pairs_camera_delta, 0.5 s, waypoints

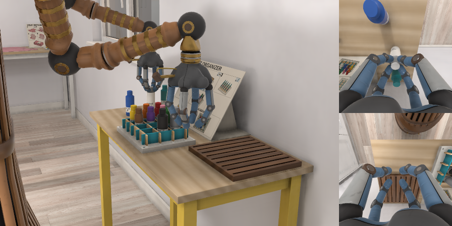R 61 23 1206, -1 96 27, 34 -26 91, 37, tips 0 -28 179, 28 0 179, 0 28 179, -28 0 179. L -94 -126 1955, 0 96 27, -94 -9 32, 23, tips 0 20 180, 21 0 180, 0 -22 180, -22 0 179. Base. Camera 1351, 0 -96 -27

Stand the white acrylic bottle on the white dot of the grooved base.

R: position x=+0 y=+0 z=+0 grip=+1 thumb thumb_x=+0 thumb_y=-1 thumb_z=+0 index index_x=+0 index_y=+0 index_z=+0 middle middle_x=+0 middle_y=+0 middle_z=+0 ring ring_x=+0 ring_y=+0 ring_z=+0 | L: position x=+0 y=-15 z=-14 grip=-17 thumb thumb_x=+0 thumb_y=-14 thumb_z=-8 index index_x=-20 index_y=+0 index_z=-12 middle middle_x=+0 middle_y=+23 middle_z=-12 ring ring_x=+19 ring_y=+0 ring_z=-11 | base forward=+0 left=+0 turn_left=+0.0
